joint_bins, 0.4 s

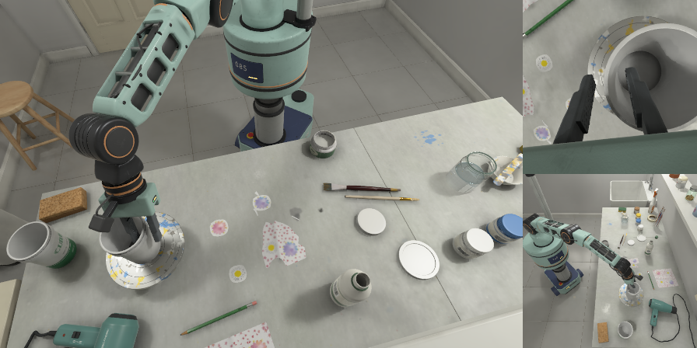R joints -16 73 -11 31 25 54 -29, 863 236 135, 35 26 -90, 55 -83 -3, 34. Torso joints 139. Camera 875 542 665, -43 -31 -85, -53 85 -4

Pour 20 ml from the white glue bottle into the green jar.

126 100 127 163 131 123 120 236 128
